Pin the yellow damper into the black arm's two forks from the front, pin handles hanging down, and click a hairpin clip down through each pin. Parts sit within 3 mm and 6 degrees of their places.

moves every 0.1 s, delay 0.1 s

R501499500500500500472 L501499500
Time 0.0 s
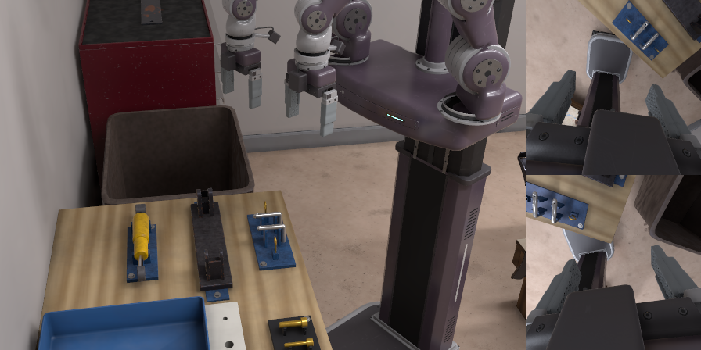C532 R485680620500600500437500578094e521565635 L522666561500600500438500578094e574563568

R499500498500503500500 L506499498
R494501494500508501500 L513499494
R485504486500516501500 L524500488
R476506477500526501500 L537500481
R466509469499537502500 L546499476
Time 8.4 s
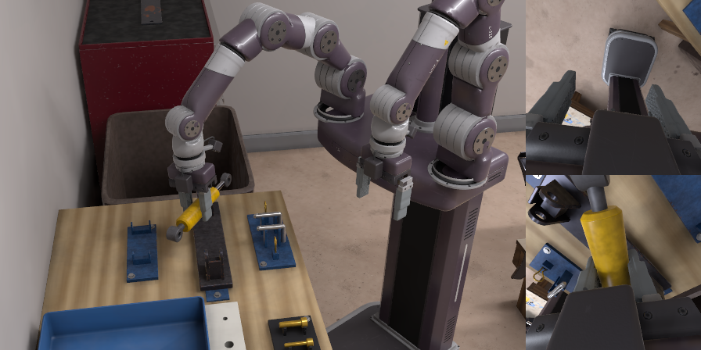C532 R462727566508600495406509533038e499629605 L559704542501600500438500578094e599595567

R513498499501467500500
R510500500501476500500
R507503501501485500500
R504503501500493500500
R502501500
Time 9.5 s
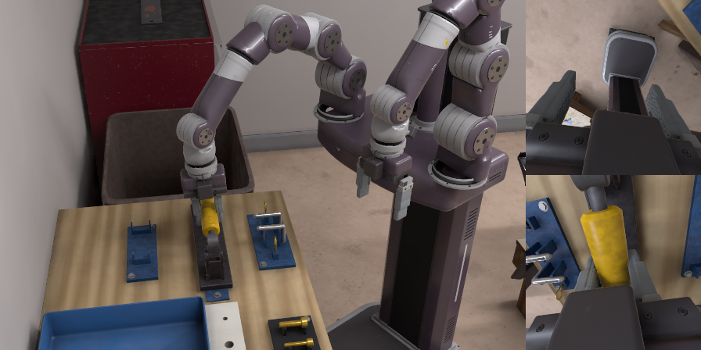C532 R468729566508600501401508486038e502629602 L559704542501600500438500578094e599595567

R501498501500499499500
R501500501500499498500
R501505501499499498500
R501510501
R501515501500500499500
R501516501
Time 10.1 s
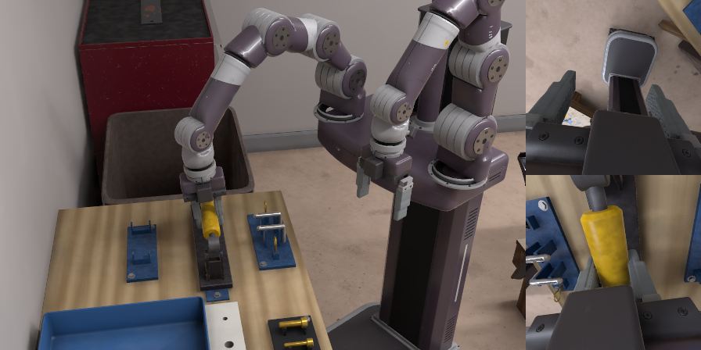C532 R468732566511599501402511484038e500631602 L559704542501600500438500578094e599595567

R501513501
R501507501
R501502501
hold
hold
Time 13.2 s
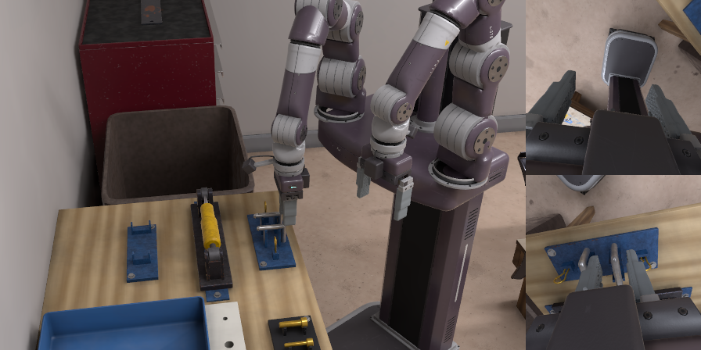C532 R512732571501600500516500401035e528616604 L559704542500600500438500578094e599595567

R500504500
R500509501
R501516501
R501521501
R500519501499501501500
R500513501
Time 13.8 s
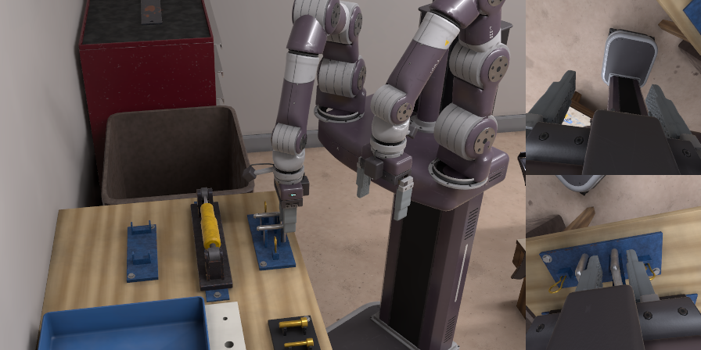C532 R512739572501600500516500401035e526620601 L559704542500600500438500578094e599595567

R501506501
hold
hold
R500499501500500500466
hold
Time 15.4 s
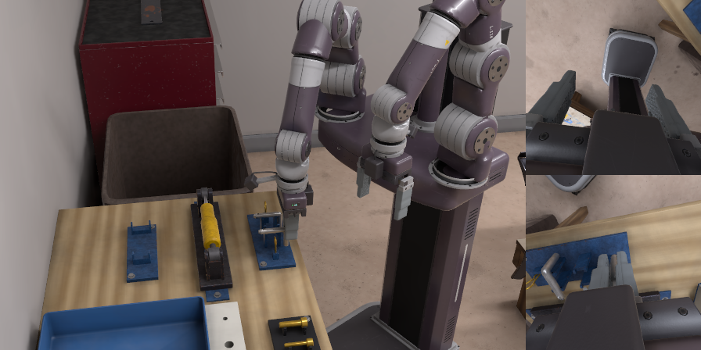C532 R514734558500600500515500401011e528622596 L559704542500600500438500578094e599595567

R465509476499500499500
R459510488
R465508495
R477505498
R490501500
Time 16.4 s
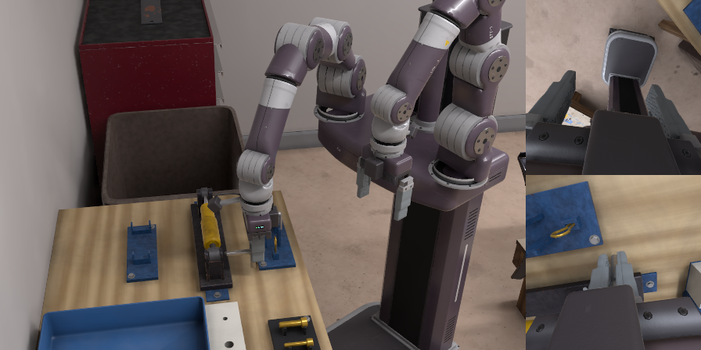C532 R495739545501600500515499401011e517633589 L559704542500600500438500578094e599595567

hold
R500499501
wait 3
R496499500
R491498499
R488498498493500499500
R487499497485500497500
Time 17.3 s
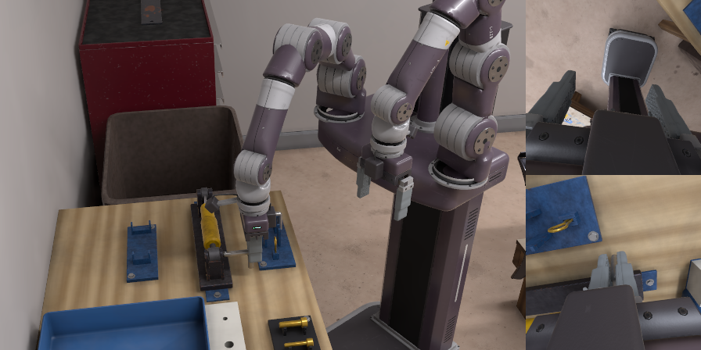C532 R493739544501600500515499401011e516634589 L559704542500600500438500578094e599595567

R485498496481501497500
R480497495483502498500
R483499499496500500500
R485499500510500502500
R487499501518500503500
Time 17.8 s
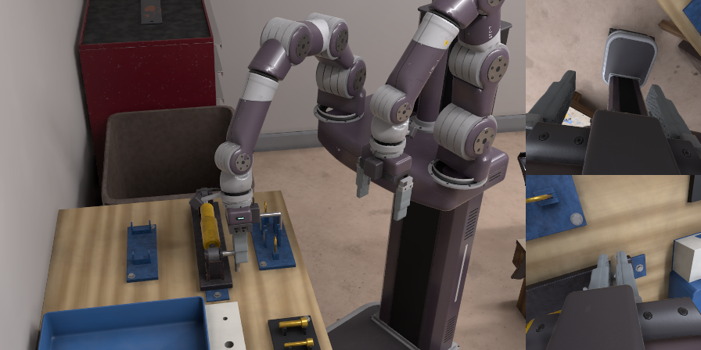C532 R485739542506597478514477404011e510633594 L559704542501600500438500578094e599595567

R488499501518500503500
R491499502511500503500
hold
hold
R502499501500500500500
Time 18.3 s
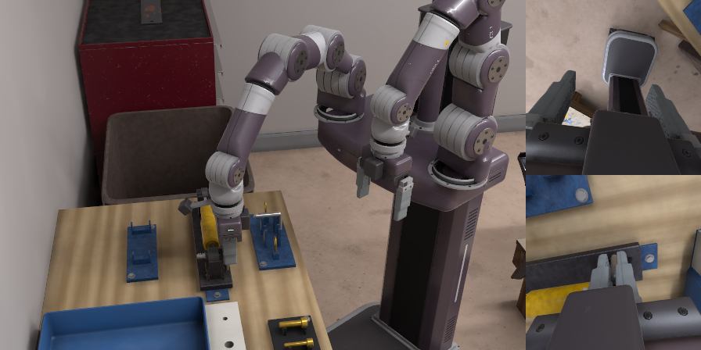C532 R480739542502600500515500401011e509639588 L559704542501600500438500578094e599595567

hold
R501499501500500500521
R500499501
hold
hold
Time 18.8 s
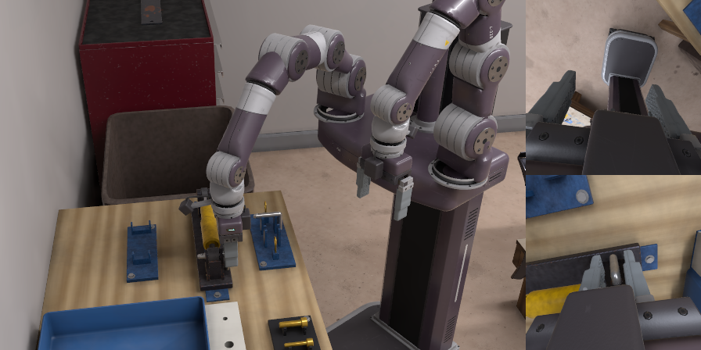C532 R480739543501600500515500401028e509639588 L559704542501600500438500578094e599595567

R502498501
R507494503
R514489509
R527484523500500499500
R537483538500500498503
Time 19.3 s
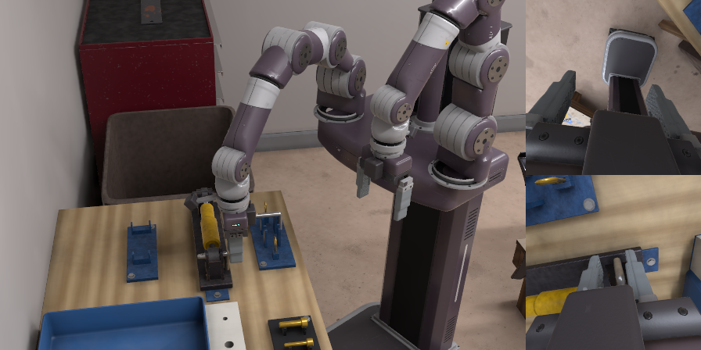C532 R483737544501600500515500401032e511636589 L559704542501600500438500578094e599595567

R541487551
R540493557501499498500
R537497559501499497500
R535499558501500497500
R528499546501500497500
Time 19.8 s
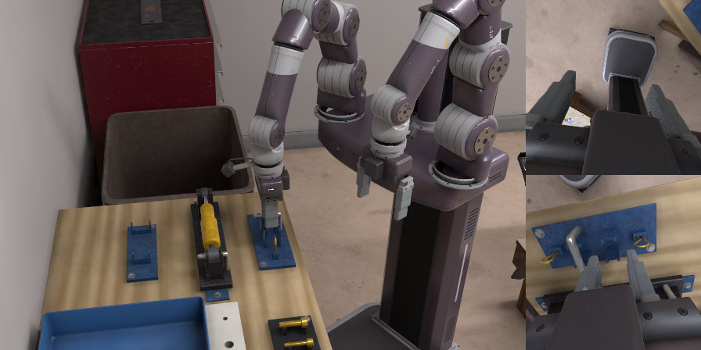C532 R504732572504600499515499401035e521619604 L559704542501600500438500578094e599595567

R520499533e506489512 Le501500500
R511499518
hold
hold
hold
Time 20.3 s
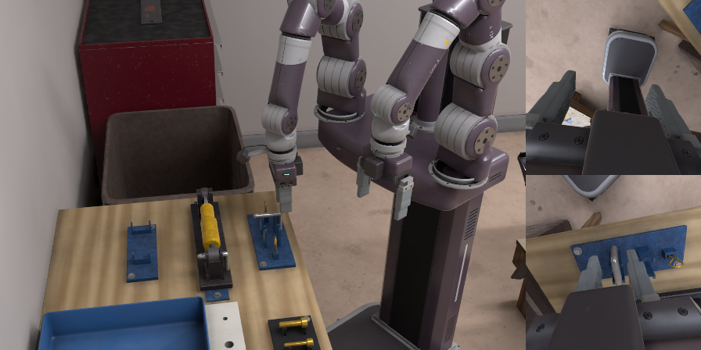C532 R511732584506600500516499401035e524613610 L559704542501600500438500578094e599595567

hold
R501504501
R501510501
R500517501
R500521501
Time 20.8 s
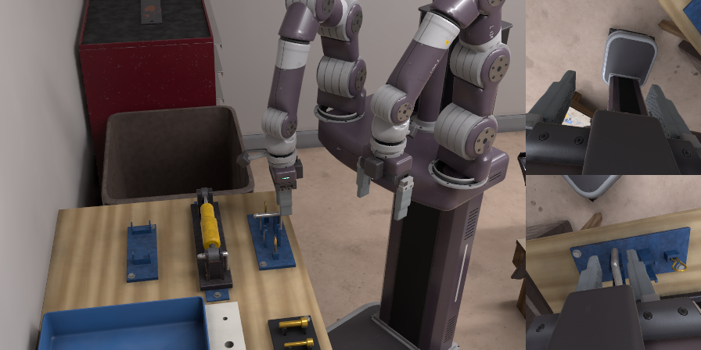C532 R511735584506600501516500401035e523615609 L559704542500600500438500578094e599595567

R500518501
R500512501
R500506501
hold
hold
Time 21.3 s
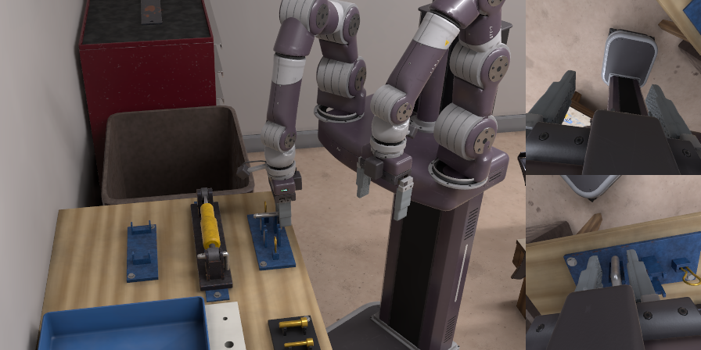C532 R511743584506600501515500401035e520620604 L559704542500600500438500578094e599595567

R501499501500500500465
hold
hold
hold
R501498501
R501493500
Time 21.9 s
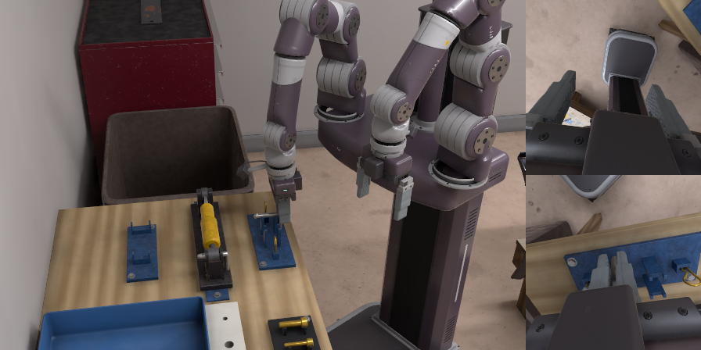C532 R511742584506600501515500401011e520620604 L559704542501600500438500578094e599595567

R500486502
R499481509
R497479519
R494486535
R488495548
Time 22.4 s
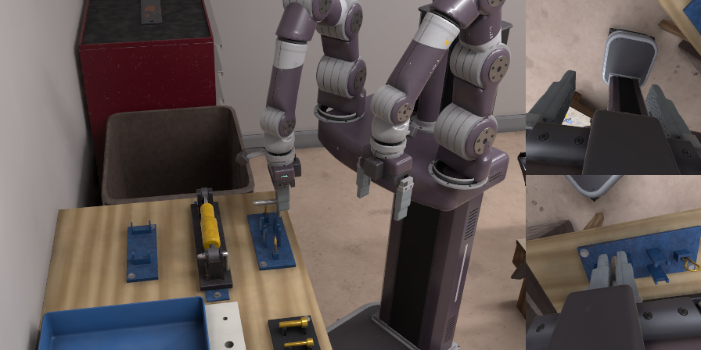C532 R510735589506600500516499401011e522615610 L559704542501600500438500578094e599595567

R478503545
R468507534
R460509516502500500500
R457511503
R466509497501500500500
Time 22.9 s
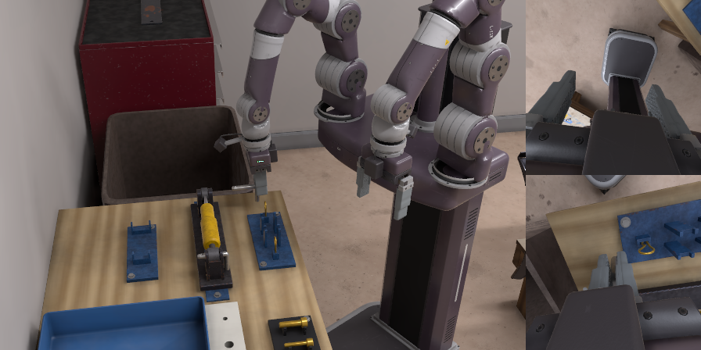C532 R495737605508600501515500401011e513615621 L559704542500600500438500578094e599595567

R477505497
R490502499
R497500500
hold
hold
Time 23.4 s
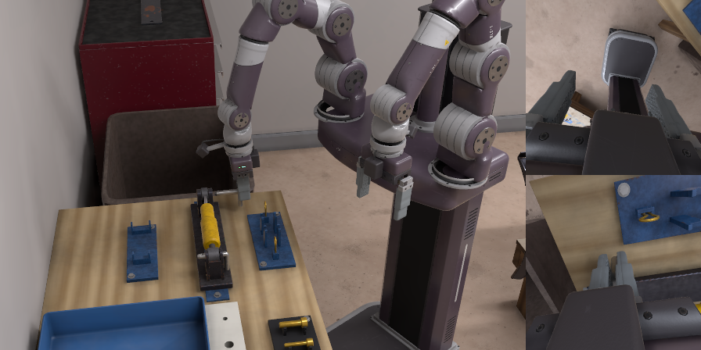C532 R486740604508600501515500401011e506620620 L559704542501600500438500578094e599595567

R495499499500502501500
R489498498501503501500
R486498499507502501500
R486499500515500502500
R484499499518499504500
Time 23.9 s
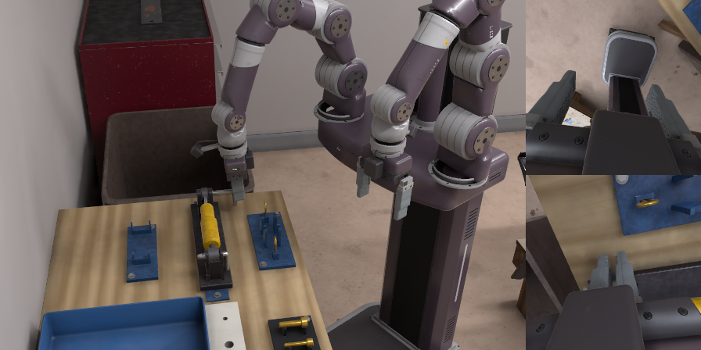C532 R483739604508599508513507401012e505621618 L559704542500600500438500578094e599595567

R478498498516499505500
R478499498504500501500
R483500497490500498500
R488499497482500498500
R490498497482501498500
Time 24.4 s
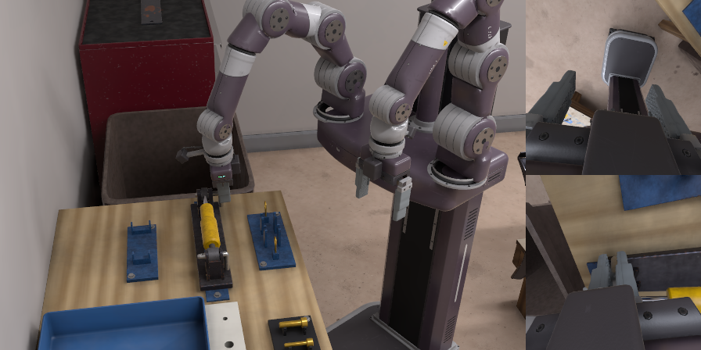C532 R473739603506599515513514402011e501624614 L559704542501600500438500578094e599595567

R493498498489501499500
hold
hold
hold
hold
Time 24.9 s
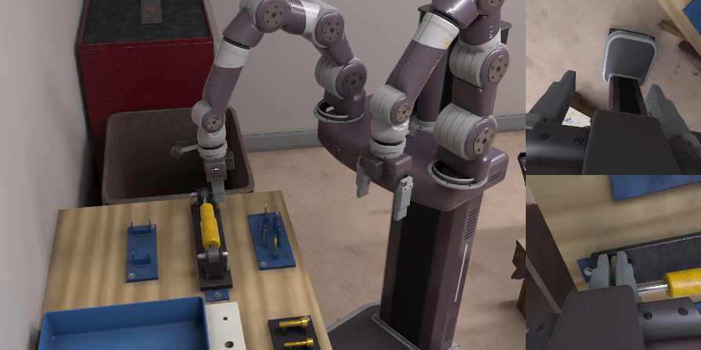C532 R471739602507600501512501401011e499624619 L559704542501600500438500578094e599595567

hold
hold
hold
R502499501
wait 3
R501499501499500500521
hold
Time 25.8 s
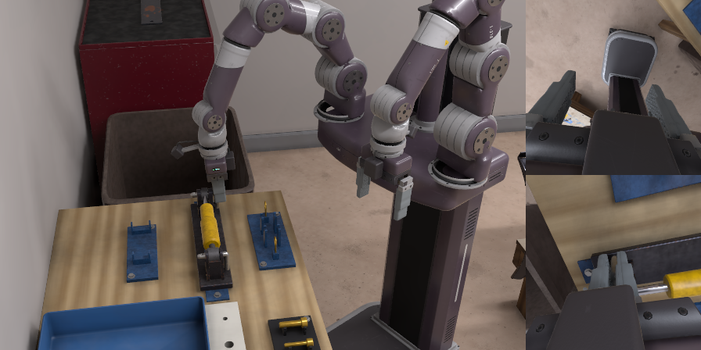C532 R471739602507600502512501401011e499624619 L559704542501600500438500578094e599595567

R500499500500500500500
hold
R504496500500501500500
R510491501500503500500
R519487500501511501500
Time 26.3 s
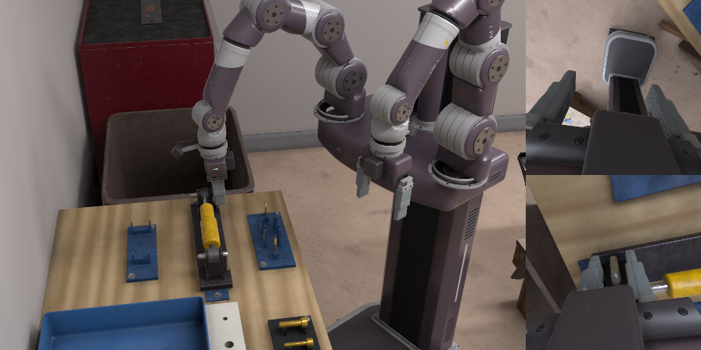C532 R472739602508600501512500401032e499623619 L559704542501600500438500578094e599595567

R529484497502525502500
R534486494503539503490
R533493491504550503500
R531499488504556503500
R530501487503559504500
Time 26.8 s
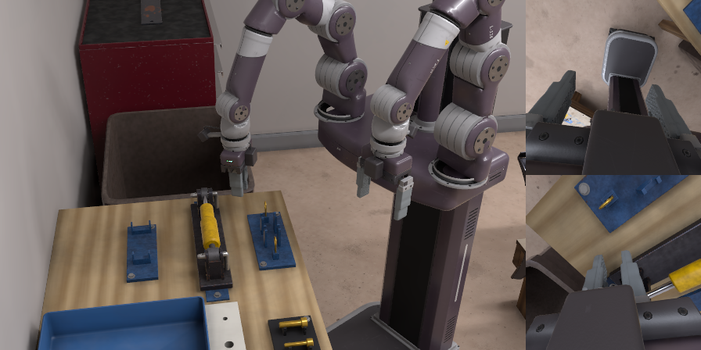C532 R485733600504600502460503408022e510616619 L559704542501600500438500578094e599595567

R528501488502556505500
R526501490501550504500
R520500493501537502500
R512500496500522501500
R505500498500510501500
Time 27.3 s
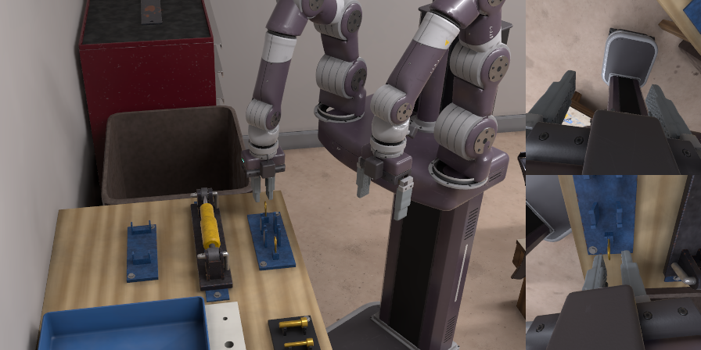C532 R499734594499600504403500476022e519614614 L559704542501600500438500578094e599595567

R501500500500503500500
R501500500
hold
hold
hold
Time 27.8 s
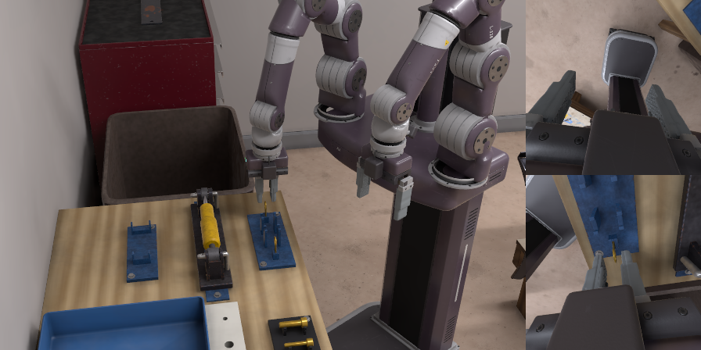C532 R500734594499600505401500485022e520614614 L559704542501600500438500578094e599595567

hold
R499499500
hold
hold
hold
R501504501
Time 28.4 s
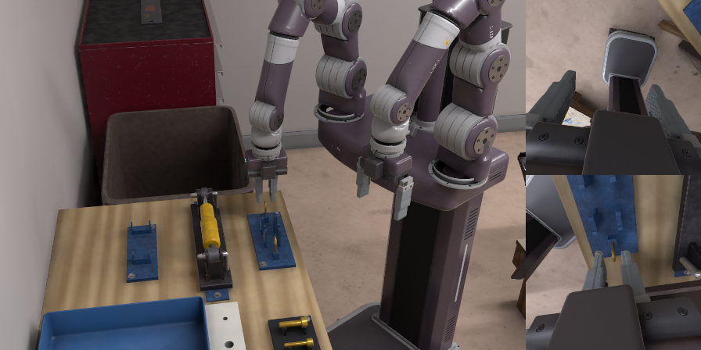C532 R500734593499600505401500485022e520614614 L559704542501600500438500578094e599595567

R501508501
R501513501
R501516501
R501513501499500500500
R501507501499500500478
